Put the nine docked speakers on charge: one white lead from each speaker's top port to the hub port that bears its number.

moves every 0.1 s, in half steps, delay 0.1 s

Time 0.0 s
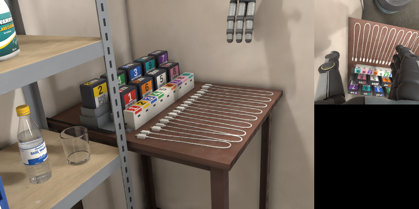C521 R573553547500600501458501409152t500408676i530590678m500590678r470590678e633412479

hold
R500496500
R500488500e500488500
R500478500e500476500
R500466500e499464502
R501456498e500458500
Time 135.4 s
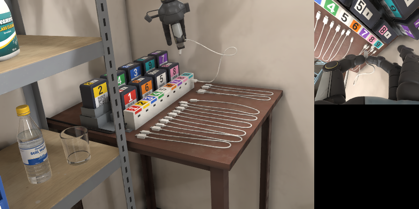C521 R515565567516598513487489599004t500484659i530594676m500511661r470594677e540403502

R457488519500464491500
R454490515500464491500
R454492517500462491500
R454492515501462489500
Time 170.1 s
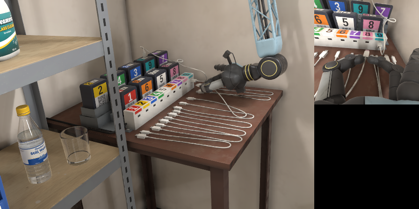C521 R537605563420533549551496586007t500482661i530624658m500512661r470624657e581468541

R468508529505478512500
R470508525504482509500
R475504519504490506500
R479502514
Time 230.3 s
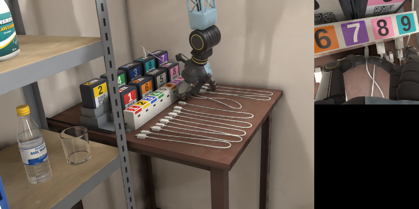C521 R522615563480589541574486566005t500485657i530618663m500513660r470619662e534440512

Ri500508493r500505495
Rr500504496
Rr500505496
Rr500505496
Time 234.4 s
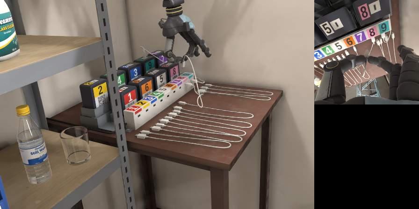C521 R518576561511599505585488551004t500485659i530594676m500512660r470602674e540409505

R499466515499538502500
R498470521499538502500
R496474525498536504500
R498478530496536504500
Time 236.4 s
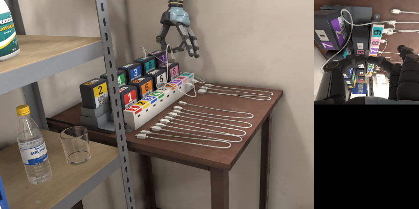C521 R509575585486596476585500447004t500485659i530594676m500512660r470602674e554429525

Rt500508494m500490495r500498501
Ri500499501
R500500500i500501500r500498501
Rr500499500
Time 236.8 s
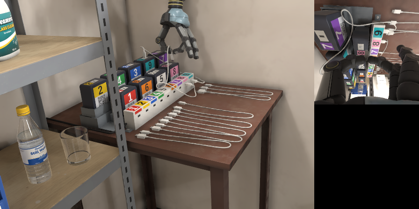C521 R509576585485596476585500448004t500485658i530594677m500513661r470600675e554430525

hold
Rr500499500
Rt500507496r500498501
R496502500
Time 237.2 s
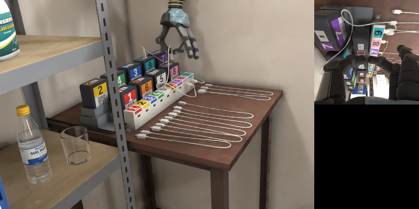C521 R509576585485596476585500448004t500485658i530594677m500513661r470598675e554430525

R489506504i500501499r500497501
R484510505499500497500
R481514506
R481512506499500497500
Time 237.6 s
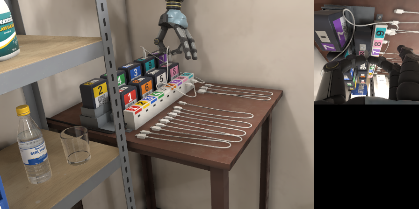C521 R506577586486596476585499448004t500485658i530594676m500513661r470595676e553432525

R486508506
R491506504
R495502502
hold
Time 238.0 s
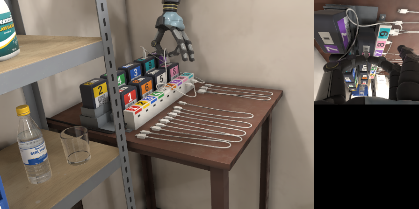C521 R504579587487596476585498448004t500485658i530595676m500513661r470595676e551437525

hold
hold
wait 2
R503500499m500489493r500499500
R502502501
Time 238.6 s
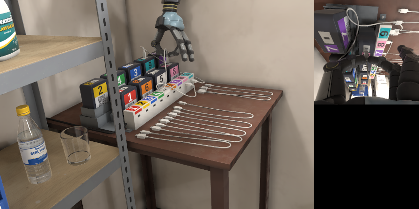C521 R504579587487596476585498448004t500485658i530595676m500513661r470595676e551437525

R502504501
R500504500
R502506501m500487492r500501500
Rt500509495m500485491
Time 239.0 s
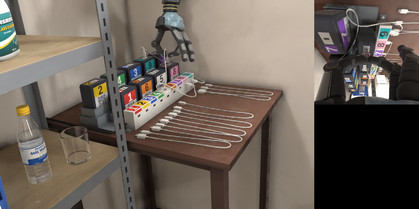C521 R504579587487596476585498448004t500485658i530595676m500513661r470594676e551438525

Rt500510494m500483489
Rt500511493m500481488
Rt500513492m500479486
Rt500514491m500477484
R501504498
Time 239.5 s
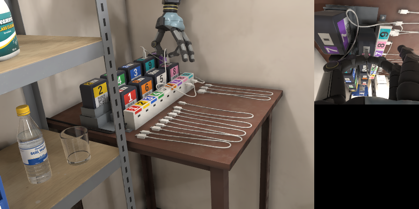C521 R504579587487596476585498448004t500485658i530595676m500513661r470595676e551438525

hold
hold
hold
hold
hold
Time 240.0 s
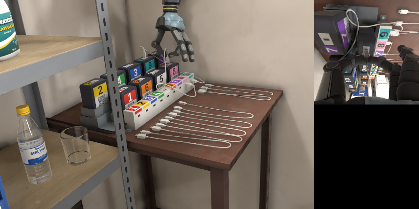C521 R504579587487596476585499448004t500485658i530595676m500513661r470595676e551438525

R501500498
hold
R502498501t500513492i500499500m500479486r500499500
R503498504t500509494i500498501m500484490r500497501
Rt500507496i500498501m500489493
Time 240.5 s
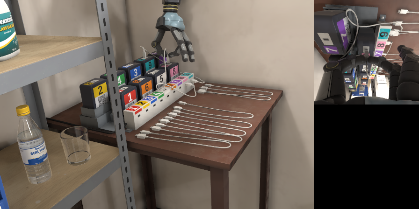C521 R504579587487596476585498448004t500485659i530594676m500513661r470594676e552438525

Ri500499501r500499500
R500498500r500501500
Ri500501500
hold
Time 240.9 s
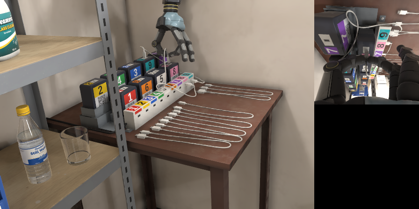C521 R504579588487596476585498448004t500485659i530593677m500512660r470593677e552438526

R500500500
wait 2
R499500502
hold
R499502502
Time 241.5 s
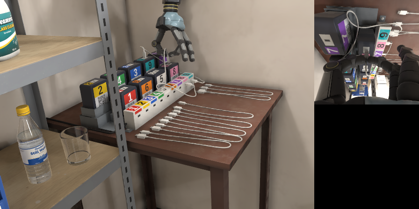C521 R504579588487596476585498448004t500485659i530594677m500512660r470594677e552438526

hold
R500504500
hold
R500504500
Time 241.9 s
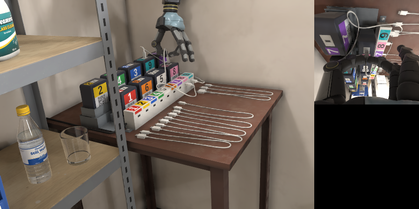C521 R504579588487596476585498448004t500485659i530594677m500512660r470594677e552439526

Rt500508495i500501499m500488493
Rt500509494m500486492r500501500
Rt500511493m500484490
Rt500512492m500482489
Rt500513491m500480487
Rt500515490m500478485
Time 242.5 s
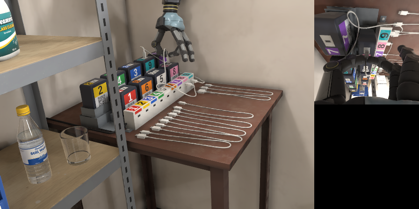C521 R504579588487596476585498448004t500485659i530595676m500512660r470595677e552439526

Rm500478486
hold
R503504499
R504506497
R504508497
R504510497
R504512497
R504514497
R504518497
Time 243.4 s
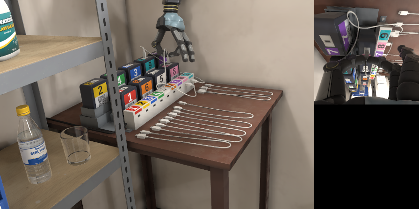C521 R504580588487596476585499448004t500485659i530595676m500513660r470595677e552439526

R504520497
R504524496
R504524496
R503518495
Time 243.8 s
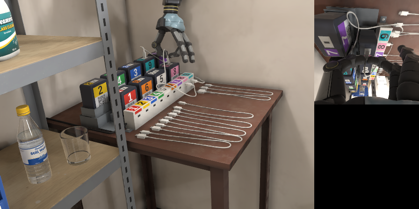C521 R504581588487596476585499448005t500485658i530595676m500513660r470595677e552440526

R502516496
R502514496
R502510496
R500506496
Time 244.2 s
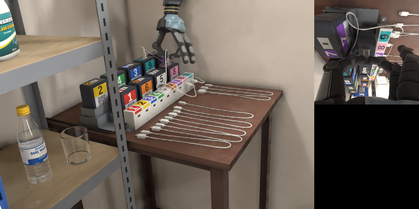C521 R505581589487596476585499448005t500485658i530595676m500513660r470595677e552440526

R500502496
R500500496
hold
hold
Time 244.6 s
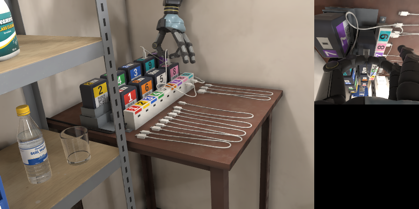C521 R505581588487596476585498448004t500485658i530595676m500513660r470595677e552440526

hold
Rt500511494m500482490
Rt500504498m500494497
Rt500499500m500500501
Rm500501500
Rt500499500m500502500
Rt500498500
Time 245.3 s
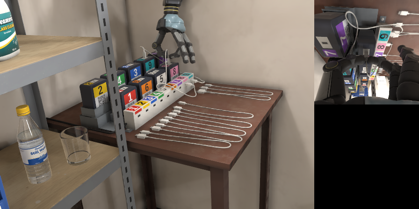C521 R505581588487596476585498448005t500484658i530595676m500513660r470595677e552439526

Rt500496500m500504500
Rt500492500i500510495m500506500r500510495
Ri500517491r500517491
Rt500496500i500517491r500521487
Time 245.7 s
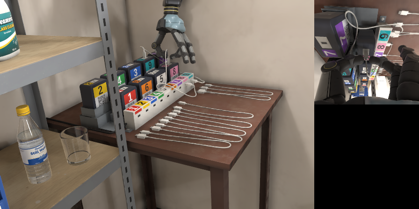C521 R505581588487596476585498448017t500478658i530603672m500518660r470603673e552440526

Rt500499500i500516489r500518487
Ri500514489
Ri500511491r500509492
R500496500
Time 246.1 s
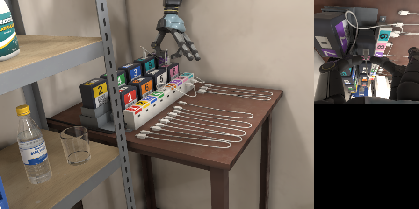C521 R505581588487596476585498448019t500477658i530621660m500520660r470617664e552440526

R500492500i500504497r500507493
R500484500r500507494
R501474498r500507494
R501458498
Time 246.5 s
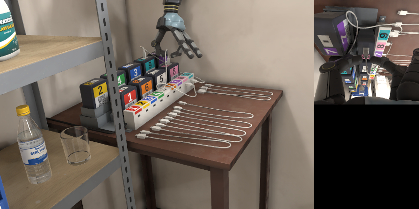C521 R505578588487596476585498448019t500477658i530625657m500520660r470620661e552437525

R503444499500498500500r500505496
R505434498504490500500
R507430495509480500500r500502498
R506432492513472500500
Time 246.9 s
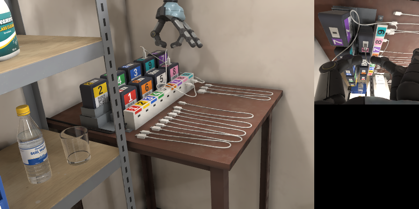C521 R505568588488597477587500451019t500477658i530625657m500520660r470624657e552429524

R507438490518468500500
R510446480518466500500
R512456466518466500500
R513472451518466500500e504424462
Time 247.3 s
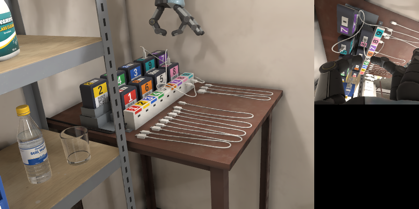C521 R508555584491599488597506475019t500477658i530625657m500520660r470625657e552409516

R512486444520468501500e504430462
R512496439521468499500e502438461
R512498439519466498500e499446462
R511498438518466500500e498450463
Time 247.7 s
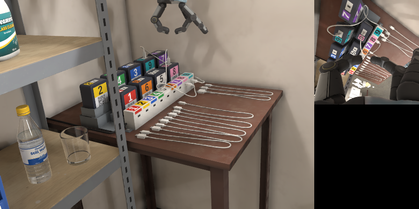C521 R510553572492600500600508499019t500477658i530625657m500520660r470625657e553396508

R514498440518466500500e500454464
R514500440518468500500
R512500439518468500500
R512500439520466501500
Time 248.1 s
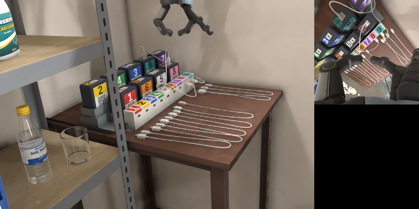C521 R513553561490599511597507524019t500477658i530625657m500520660r470625657e553387502

R514502440520466501500
R514506440518468500500
R512514441518468500500
R510528449520466501500
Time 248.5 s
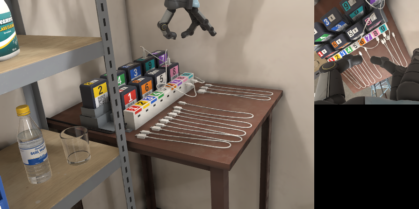C521 R515554550487597520590503544019t500477658i530625657m500520660r470625657e553383497

R509540455520466501500
R509548464518468500500
R506552470518468500500
R507554472520466501500
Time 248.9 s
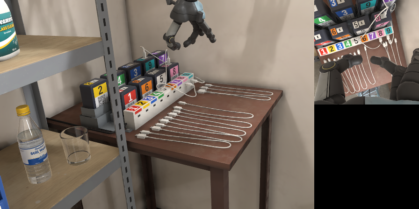C521 R517563541480593530575495566019t500477658i530625657m500520660r470625657e546388495

R507556472519468503500e453554501
R510564467515474501500e448564501
R508574462511480501500e445574502
R511586456e446586505
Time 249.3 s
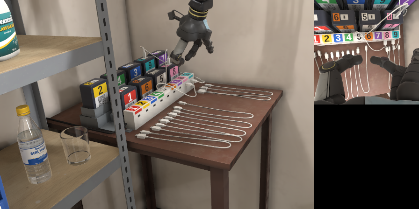C521 R518574536473590535562488578019t500477658i530625657m500520660r470625657e539396496

R507596454e446596505
R505602462e452604507
R500600473e462602510
R499584488
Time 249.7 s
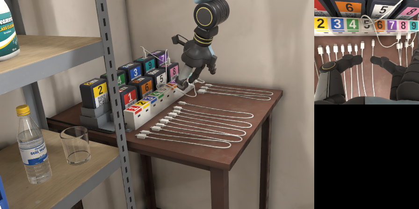C521 R519596528472589535560487579019t500477658i530625657m500520660r470625657e527420498

R497562496
R497532501
hold
hold
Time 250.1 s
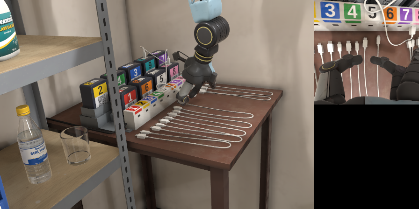C521 R518605527472589535560488579019t500477658i530625657m500520660r470625657e525428499

hold
hold
R495520506
R490540511
R489548513
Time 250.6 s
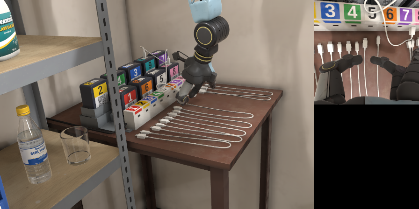C521 R518605527472589536560488579019t500477658i530625657m500520660r470625657e525429499

R491540509
R496528504
R497522501
R493510505
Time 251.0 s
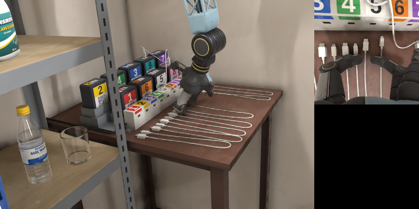C521 R516614529472589535560488579019t500477658i530625657m500520660r470625657e524438501

R487506507
R484504510
R483504507
R483506507503502499500
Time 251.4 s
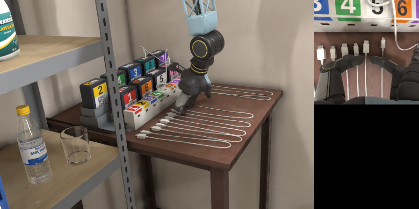C521 R514615531472589535560488579018t500479656i530625657m500520660r470625657e524438501

R483506507t500498503
R488506505t500497503
Rt500496504
hold
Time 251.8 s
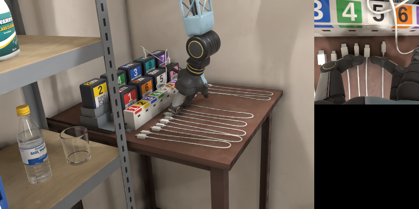C521 R512615531472589536560487579017t500480656i530625657m500520660r470625657e523439500

Rt500495504
Rt500495504
hold
Rt500494505
hold
Rt500493505
Rt500501502m500496500
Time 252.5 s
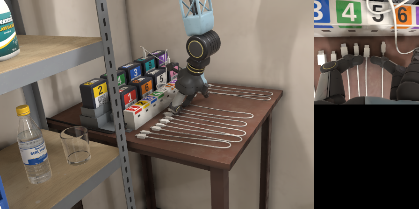C521 R512615532472589536560488579017t500479657i530625657m500520660r470625657e524439501

Rt500503501m500495500
Rt500504501m500495500
Rm500494500
Rt500502501m500494499
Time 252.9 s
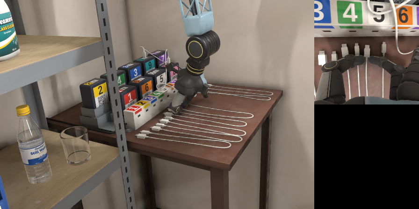C521 R511615531472589536560488579009t500483657i530625657m500516661r470625657e523439500

Rt500500499i500499501m500494497r500499501
Rt500507496i500494505m500484490r500494505
Rt500513493i500493506m500475484r500493506
Rt500515492i500493506m500473481r500493506
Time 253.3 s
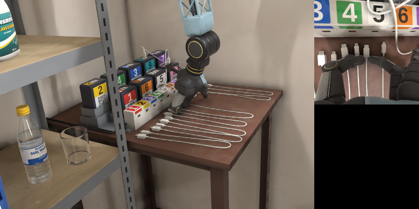C521 R511615532472589536560487579009t500483656i530621660m500515661r470621660e523439500

Ri500492506m500473482r500492506
Ri500492506r500492506
Ri500492506r500492506
Ri500492505r500492505
